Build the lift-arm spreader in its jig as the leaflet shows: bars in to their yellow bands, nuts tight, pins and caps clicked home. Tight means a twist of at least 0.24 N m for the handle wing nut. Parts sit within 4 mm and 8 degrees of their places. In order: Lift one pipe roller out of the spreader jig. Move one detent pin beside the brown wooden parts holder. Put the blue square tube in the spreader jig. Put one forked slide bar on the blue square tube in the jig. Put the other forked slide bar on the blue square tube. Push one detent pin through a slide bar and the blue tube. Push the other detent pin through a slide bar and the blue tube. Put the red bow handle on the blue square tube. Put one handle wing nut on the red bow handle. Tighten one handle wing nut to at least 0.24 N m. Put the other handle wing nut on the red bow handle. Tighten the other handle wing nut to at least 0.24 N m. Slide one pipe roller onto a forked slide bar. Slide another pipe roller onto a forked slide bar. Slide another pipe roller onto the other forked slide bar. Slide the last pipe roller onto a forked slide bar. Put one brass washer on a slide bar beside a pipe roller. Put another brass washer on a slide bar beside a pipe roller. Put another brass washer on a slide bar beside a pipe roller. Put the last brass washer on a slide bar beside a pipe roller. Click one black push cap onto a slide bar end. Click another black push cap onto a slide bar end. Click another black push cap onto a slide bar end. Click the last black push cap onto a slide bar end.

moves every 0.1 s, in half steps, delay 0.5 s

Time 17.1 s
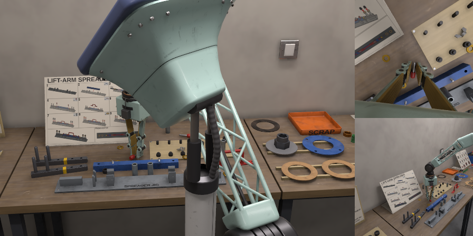C525 R454718630500600500583500444020e494563544

R480440450500552500500
R472460433498568499500
R472476431498572499500
R471488432497570501500
R474492434497566501500
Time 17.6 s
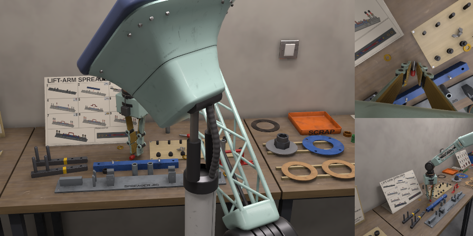C525 R454712629500600500582500443026e495560541

R479504447497554501500
R484518463497538501500
R493516483497520501500
hold
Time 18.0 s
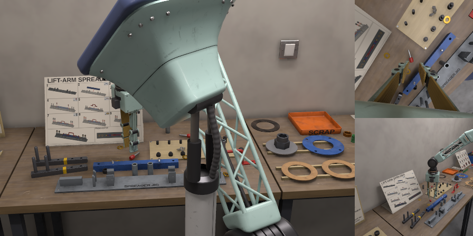C525 R449703617500600501549501413038e495551530

hold
R500500500
R498504499
R498526499498500499500
